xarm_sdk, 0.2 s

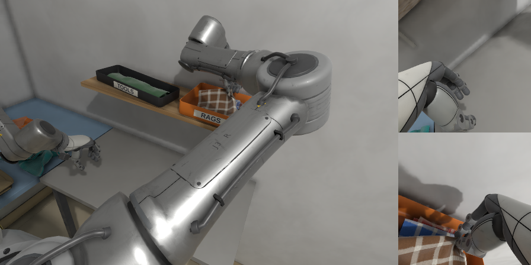R 794 -209 449, 12 -21 -97, 91 -37 19, 0, tips 17 40 134, 26 52 135, 6 53 136, -11 52 132. L 508 202 128, 9 0 -100, -99 9 -9, 40, tips 14 -23 134, 25 -79 135, 7 -79 135, -12 -79 132. Base. Camera 62 -352 752, 78 25 -57, 38 -91 13
right.set_servo_cartesian([793.8, -209.1, 448.9, 168.7, 8.3, 66.2])
right.set_gripper_position(0)
right.move_thumb(16.8, 40.1, 134.3)
right.move_index(26.4, 52.3, 135.2)
right.move_middle(6.1, 53.3, 136.1)
right.move_ring(-11.1, 51.8, 131.7)
left.set_servo_cartesian([507.6, 202.1, 127.8, -174.9, 0.7, -95.1])
left.set_gripper_position(325)
left.move_thumb(14.0, -23.0, 134.1)
left.move_index(24.8, -78.7, 135.2)
left.move_middle(6.5, -79.0, 135.1)
left.move_ring(-11.6, -79.0, 131.6)
base.move(0.0, 0.0, 0.0)

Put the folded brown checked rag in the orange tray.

right.set_servo_cartesian([798.6, -219.8, 443.9, 167.7, 5.6, 62.8])
right.move_thumb(18.8, 62.1, 126.3)
right.move_index(21.6, 39.8, 129.7)
right.move_middle(5.6, 44.7, 131.5)
right.move_ring(-11.1, 52.5, 131.7)
left.set_servo_cartesian([507.6, 202.0, 127.9, -174.9, 0.7, -95.1])
left.set_gripper_position(327)
left.move_thumb(13.9, -23.1, 134.1)
left.move_middle(6.8, -79.4, 135.8)
left.move_ring(-11.5, -79.9, 132.5)
